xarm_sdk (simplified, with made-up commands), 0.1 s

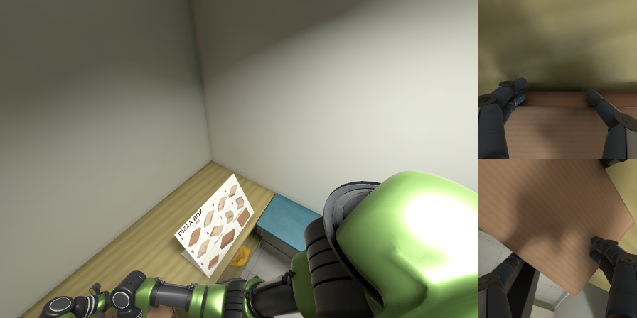R 340 194 962, 4 -1 -100, 86 -51 4, 103, tips 0 -62 145, 12 58 146, -12 58 147. L 478 311 900, 1 0 -100, 5 -100 0, 93, tips 0 55 146, 12 -54 147, -12 -57 146. Base. Head -33 41. Camera 104 -43 1832, 63 -41 -66, -54 -84 0
right.set_servo_cartesian([340.1, 193.6, 962.2, 177.8, -0.7, 59.5])
right.set_gripper_position(696)
right.move_thumb(0.0, -62.0, 145.1)
right.move_index(11.5, 58.3, 146.5)
right.move_middle(-11.5, 58.3, 146.7)
left.set_servo_cartesian([478.2, 311.2, 900.4, 179.8, -0.5, 3.1])
left.set_gripper_position(628)
left.move_thumb(0.0, 54.7, 145.7)
left.move_index(11.5, -54.4, 146.5)
left.move_middle(-11.5, -56.6, 146.0)
base.move(0.0, 0.0, 0.0)
head.move(-32.7, 41.4)

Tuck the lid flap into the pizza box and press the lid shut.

right.set_servo_cartesian([345.2, 199.7, 955.7, 175.2, -1.6, 55.2])
right.set_gripper_position(598)
right.move_thumb(0.0, -58.6, 145.7)
right.move_index(11.5, 58.5, 147.0)
right.move_middle(-11.5, 58.0, 146.8)
left.set_servo_cartesian([475.8, 309.7, 900.1, 179.7, -0.3, 3.0])
left.set_gripper_position(633)
left.move_thumb(0.0, 56.0, 145.4)
left.move_index(11.5, -54.8, 146.5)
left.move_middle(-11.5, -54.7, 146.7)
base.move(0.0, -0.1, 0.0)
